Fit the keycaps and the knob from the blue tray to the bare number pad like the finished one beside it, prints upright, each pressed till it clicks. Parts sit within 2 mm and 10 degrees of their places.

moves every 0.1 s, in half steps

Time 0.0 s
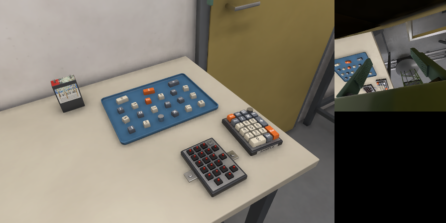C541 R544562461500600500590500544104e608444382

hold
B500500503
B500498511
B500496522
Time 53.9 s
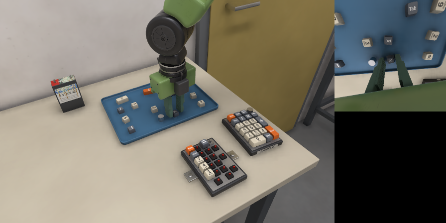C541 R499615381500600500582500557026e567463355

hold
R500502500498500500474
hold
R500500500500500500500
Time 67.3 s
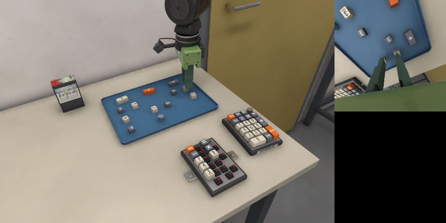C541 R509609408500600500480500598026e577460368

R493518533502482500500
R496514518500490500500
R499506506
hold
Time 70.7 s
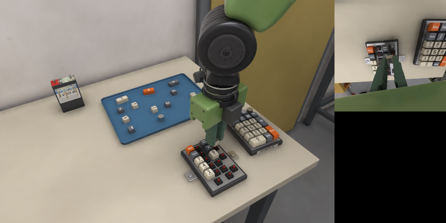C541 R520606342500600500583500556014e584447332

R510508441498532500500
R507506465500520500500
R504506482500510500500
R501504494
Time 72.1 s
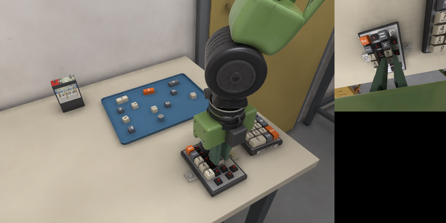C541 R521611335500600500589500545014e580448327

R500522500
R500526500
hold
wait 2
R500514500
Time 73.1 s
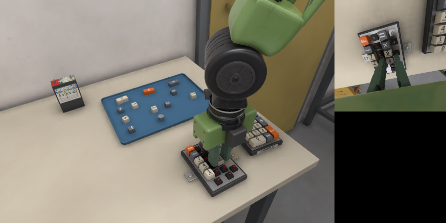C541 R521612335500600500589500545021e580449327

R500496500
R500488500
R498482502500502500505
R491482513500512500500
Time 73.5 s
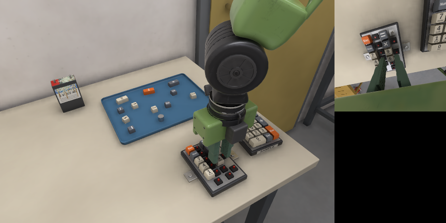C541 R521609336500600500590500543025e582447327

R480488529500524500500
R464492550500542500500
R452498566500558500500
R444502575500568500500
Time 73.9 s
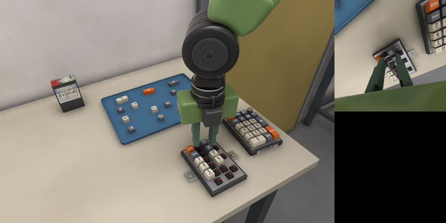C541 R514607345500600500599500516026e580449332

R442500578500572500500
R441500580500572500500
R441500580500572500500
R441500580502572500500
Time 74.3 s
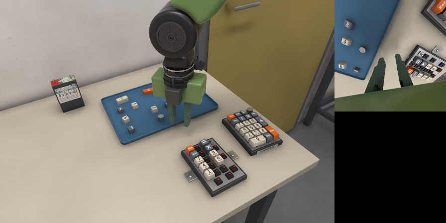C541 R500607364501600499590499456026e573455342

R441502580502572500500
R444506578500572502500
R444508576500570502500
R453514564502558500500
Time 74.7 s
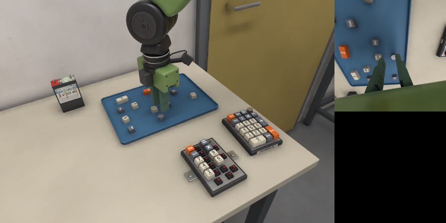C541 R488608381500600499556499417026e566463352

R466520546502542500500
R480520527502526500500
R489514514500512500500
R495508505500504500500
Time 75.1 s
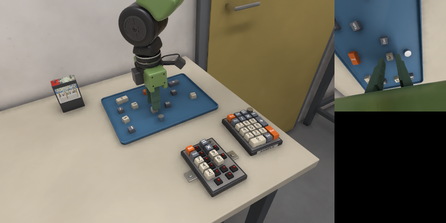C541 R484612387501600500541499409026e561468357

hold
hold
hold
hold
R500512500
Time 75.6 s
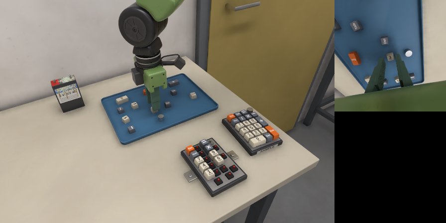C541 R484612387500600500541500409026e561468357

R500522500
R500518500
R500506500500500500473
hold
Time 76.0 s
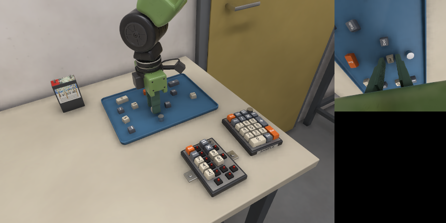C541 R484615387500600500541500409025e560470358

R500502500
hold
hold
hold
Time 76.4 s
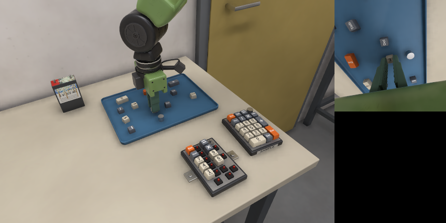C541 R484615387500600500541500409015e560470358

R500498500
R500492500
R502482498
R511472486500490500500
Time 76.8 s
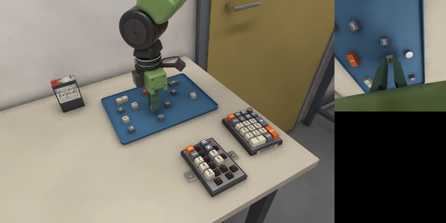C541 R484613386500600500542500409014e561469357

R520466469500476500500
R537464446500456500500
R551470429500440500500
R559480418500432500500
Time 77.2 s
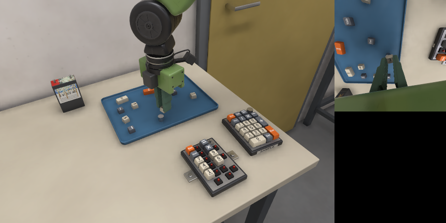C541 R492606376500600500566500425014e568461350

R560492416500428500500
R562500415498428500500
R562500413498428500500
R562500415500428498500
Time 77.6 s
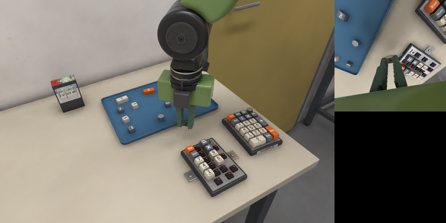C541 R506606355499600500597501477014e576453339

R562500413500428498500
R562502415498428500500
R559504418498430500500
R548506432500442500500
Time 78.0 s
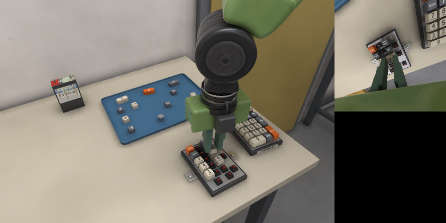C541 R519606337499600500596501529014e583447329

R537508448500458498500
R520508469498476498500
R511506484498488500500
R503504495500494500500
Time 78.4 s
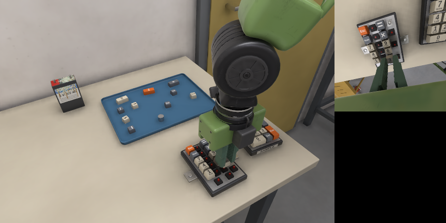C541 R524608331500600500589500545014e584446324

R500500498
hold
hold
hold
R500508500
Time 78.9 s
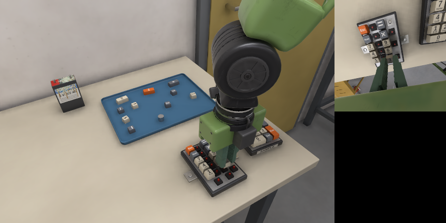C541 R524608331500600500589500545014e584446324

R500514500
R500516500
R500514500
R500516500
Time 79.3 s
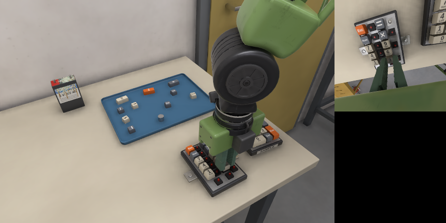C541 R524611331500600500589500545014e581447324

R500518500
R500520500
R500526500
hold
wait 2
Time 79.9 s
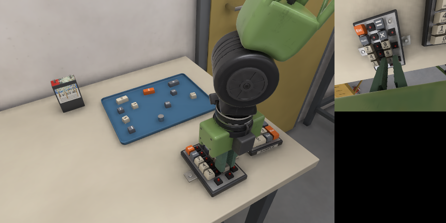C541 R524611331500600500589500545014e580448325

R500514500
R500502500500500500510
R500500500500500500507
hold
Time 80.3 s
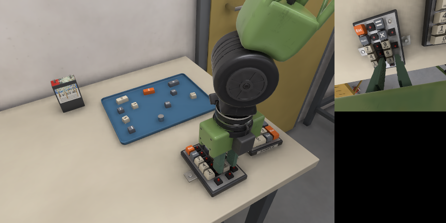C541 R524611331500600500589500545022e581448324

hold
R500496500
R500490500
R500482502500500500505
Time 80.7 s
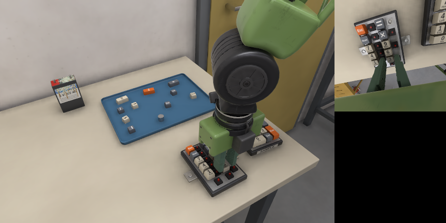C541 R524610331500600500589500545021e582447324

R493482515
R483486533500502500500
R470492557500506500500
R462496578500506500500
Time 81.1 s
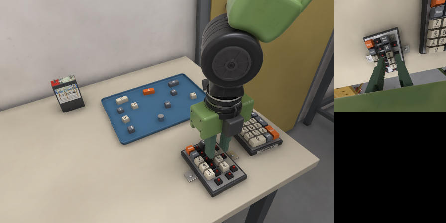C541 R519607340500600500590500543026e582447328

R456500589500506500500
R455502593500508500500
R453502595500508500500
R453502595500508500500
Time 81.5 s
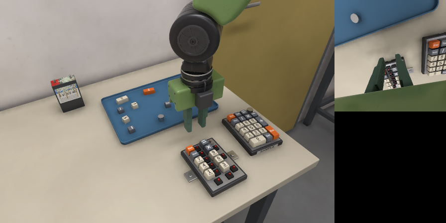C541 R509607360500600499593500538026e577452340

R453500593502508500500
R455500593502508500500
R454504595500506500500
R455510591500506502500
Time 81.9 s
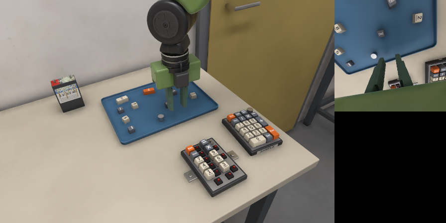C541 R499608381501600499594500533026e572458352

R463516574502506502500
R473518554502504500500
R484518531
R491514516
